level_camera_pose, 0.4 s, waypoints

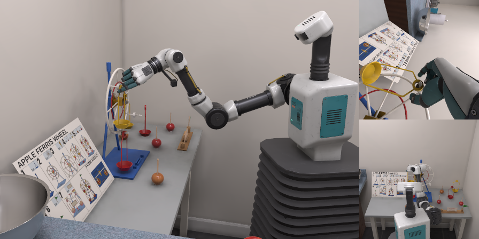R -209 351 1319, -82 56 14, -19 -3 -98, 30, tips 15 15 124, 15 78 126, 6 43 74, -10 41 65, -22 39 59. Base. Camera 738, 1 34 94, 100 -4 0
R448588580418556514481497402030t500500500i500500500m500500500r500500500l500500500 B500500500

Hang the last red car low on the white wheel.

R453584579418556514481497402030m500500499r500500501
